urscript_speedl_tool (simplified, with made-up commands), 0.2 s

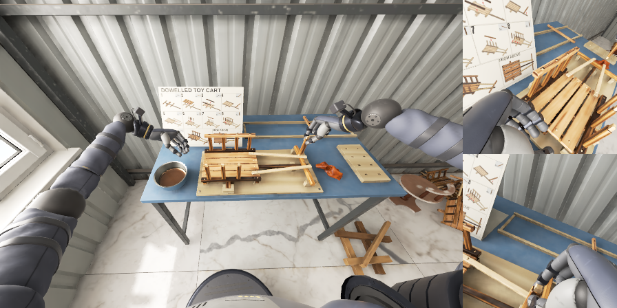R 289 389 442, -34 94 -1, -3 0 100, 0, tips 16 37 124, 16 57 125, 7 45 63, -10 43 56, -22 42 51. L -198 448 438, 58 60 -55, -57 -17 -80, 20, tips 15 -29 124, 21 -64 126, 4 -64 125, -12 -65 122, -28 -67 110. Base. Camera 587, 0 73 69, 100 0 0

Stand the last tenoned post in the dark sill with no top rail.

right: speedl(in_tool([0.216, -0.032, 0.095, 0.00, 0.00, 0.00]), a=5)
right: rq_move(255)
right: set_thumb([0.000, 0.000, 0.000])
right: set_index([0.000, 0.000, 0.000])
right: set_middle([0.000, 0.000, 0.000])
right: set_ring([0.000, 0.000, 0.000])
right: set_little([0.000, 0.000, 0.000])
left: speedl(in_tool([0.000, 0.000, 0.000, 0.00, 0.00, 0.00]), a=5)
left: rq_move(202)
left: set_thumb([0.000, 0.000, 0.000])
left: set_index([0.000, 0.000, 0.000])
left: set_middle([0.000, 0.000, 0.000])
left: set_ring([0.000, 0.000, 0.000])
left: set_little([0.000, 0.000, 0.000])
set_base([0.000, 0.000, 0.00])
